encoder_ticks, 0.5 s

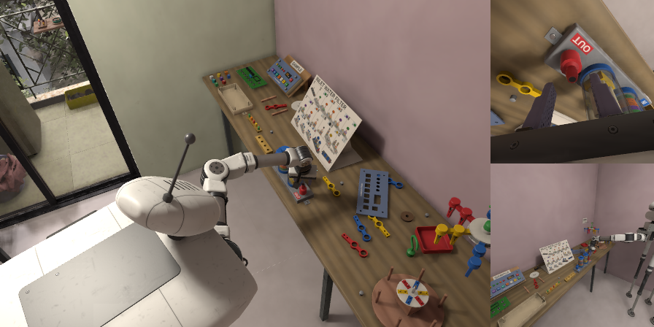R joints -65 101 106 85 92 67 116, 815 282 109, 21 19 -96, -68 74 0, 45. Torso joints 668. Base. Camera 48 -523 1334, 37 61 -70, 80 -59 -10
1314,3199,3259,3010,3099,2814,3364,45,668,0,0,2048

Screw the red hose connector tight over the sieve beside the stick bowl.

1292,3277,3155,2933,2901,3003,3498,45,668,0,0,2048
